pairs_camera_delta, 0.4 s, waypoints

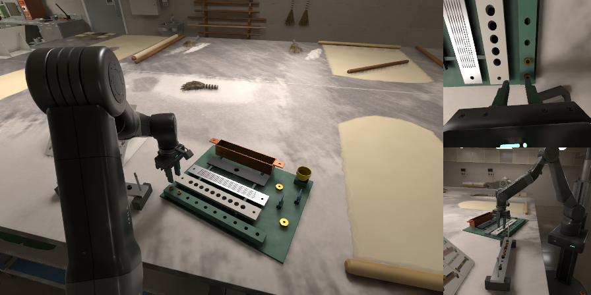R -180 108 828, -1 79 61, -47 53 -70, 32. Base. Camera 677, 0 -79 -61

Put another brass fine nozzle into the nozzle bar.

position x=+20 y=+33 z=-27 rotation rx=-0.1 ry=+2.2 rz=+1.4 | base forward=+0 left=+0 turn_left=+0.0
